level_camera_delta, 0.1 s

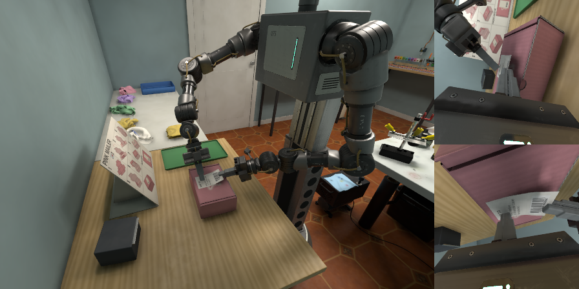R -67 567 646, 25 82 -52, 95 -9 31, 0. L 18 570 670, -94 33 2, 33 94 11, 0. Base. Camera 667, 0 53 85, 100 0 0

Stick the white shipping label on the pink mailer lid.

R500509501500500500501 L500500500500500500502 B500500500
